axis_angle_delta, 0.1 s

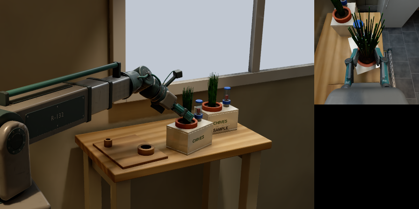R 761 351 125, 78 2 -63, 4 -100 1, 44. Camera -118 -1067 723, 45 83 -32, 88 -47 2

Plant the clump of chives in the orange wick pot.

position: -3.4 -0.2 2.8; gripper: 4.7
